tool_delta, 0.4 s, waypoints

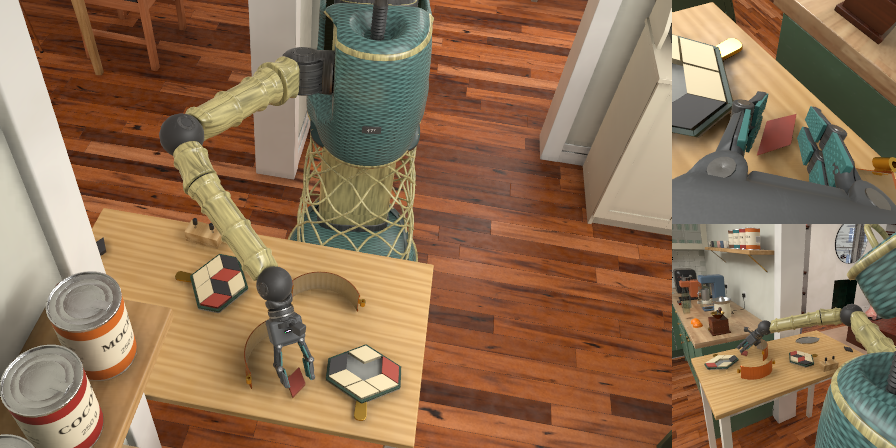R -15 1527 848, 26 71 -66, -93 0 -37, 52. Camera 2456, 4 75 66, 100 -5 0

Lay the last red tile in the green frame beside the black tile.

R493500507
